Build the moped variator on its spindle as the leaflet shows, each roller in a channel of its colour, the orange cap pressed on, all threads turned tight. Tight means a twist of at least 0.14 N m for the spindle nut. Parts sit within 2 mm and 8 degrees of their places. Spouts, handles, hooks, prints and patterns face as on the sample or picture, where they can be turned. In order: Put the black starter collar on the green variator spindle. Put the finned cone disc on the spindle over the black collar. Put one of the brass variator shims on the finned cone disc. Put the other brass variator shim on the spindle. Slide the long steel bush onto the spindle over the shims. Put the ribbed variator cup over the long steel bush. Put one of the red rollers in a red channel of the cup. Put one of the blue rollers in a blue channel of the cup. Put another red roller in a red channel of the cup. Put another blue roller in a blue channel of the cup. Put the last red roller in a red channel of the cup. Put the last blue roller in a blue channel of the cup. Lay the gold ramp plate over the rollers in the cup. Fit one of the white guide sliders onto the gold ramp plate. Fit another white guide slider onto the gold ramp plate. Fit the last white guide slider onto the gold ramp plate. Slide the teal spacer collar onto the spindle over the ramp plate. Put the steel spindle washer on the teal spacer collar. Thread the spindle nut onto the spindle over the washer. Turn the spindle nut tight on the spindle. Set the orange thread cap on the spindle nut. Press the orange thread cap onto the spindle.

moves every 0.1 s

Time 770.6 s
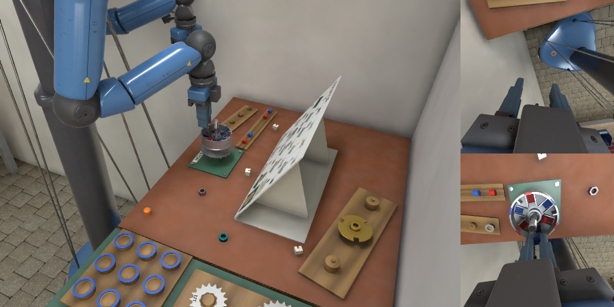C538 R483646469501600503468503405012e419602421 L466636543502600500424501435049e389600544

hold
R503504498501499500500
R507508496502498499500
R507510496
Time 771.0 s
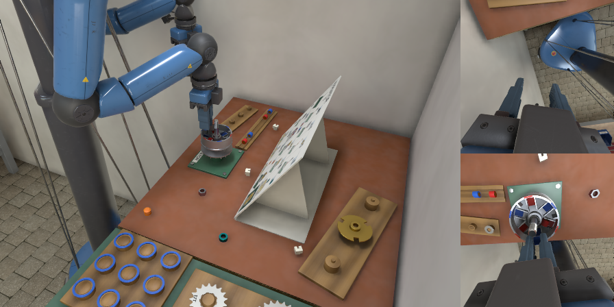C538 R485648468502600504469505405012e419602421 L466636542502600500424501435049e389600544

R505509498501499500500
R503508499501499500500
R501506500
R500504501
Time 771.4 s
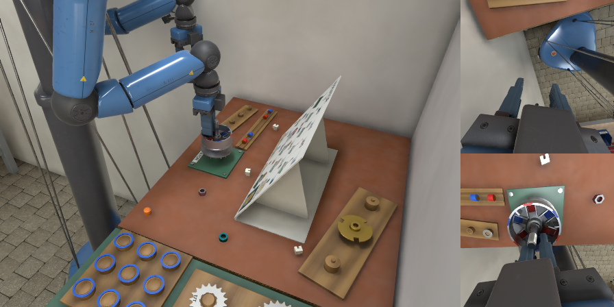C538 R486652468501600506470506405012e418602422 L466636543501600500424501435049e389600544

R500502501500501500500
R500500501500502500500
R500500501500503500500
R500501501500504500500
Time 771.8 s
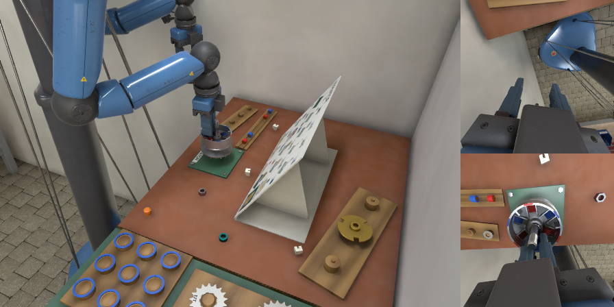C538 R486652468502600505467506406012e418602422 L466636542502600500424501435049e389600544

R500501501500503500500
R500501501500503500500
R500502501500503500500
R500503500
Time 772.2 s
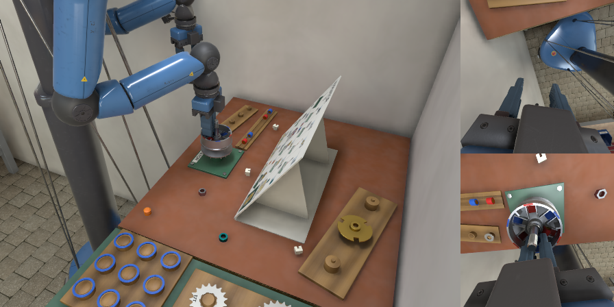C538 R486653468502600505463506407012e418602422 L466636542502600500424501435049e389600544

R500503500
hold
hold
R500501500500500500503
hold
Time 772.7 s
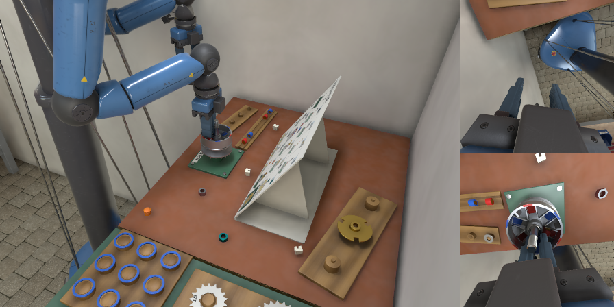C538 R486654468502600505463505407012e418602422 L466636542502600500424501435049e389600544

hold
hold
R500500500
hold
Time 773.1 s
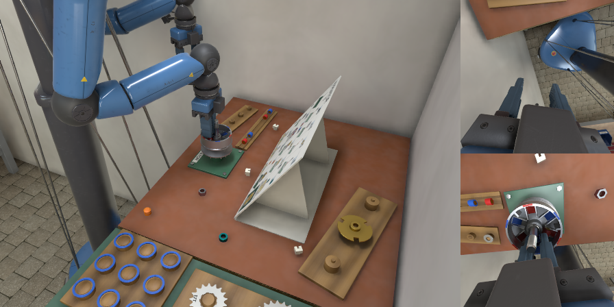C538 R486654468502600505463505407015e418602422 L466636542502600500424501435049e389600544

R500500501501500500496
hold
R500500500
hold
R500499500
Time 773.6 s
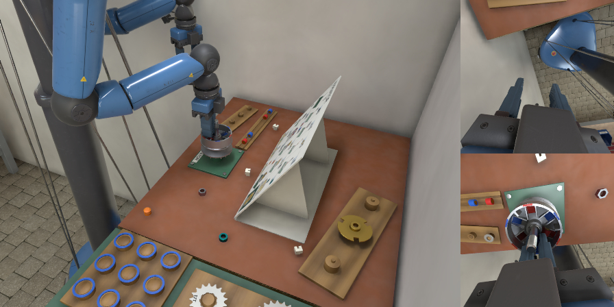C538 R486654468502600506463506407011e418602422 L466636542502600500424501435049e389600544

R500495500
R500489500
R498485501499500500500
R494484504498500501514
